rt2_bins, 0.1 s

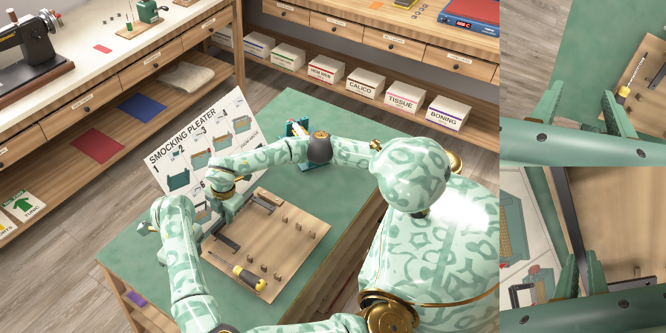R 602 3 47, 1 0 -100, -99 14 -1, 12. L 543 260 183, 0 0 -100, 0 -100 0, 52. Base. Camera 107 659 1097, 37 -60 -71, -87 -49 -4

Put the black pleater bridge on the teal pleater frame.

0 127 125 143 128 128 131 255 128 128 128 128 128 128 134 128 128 128
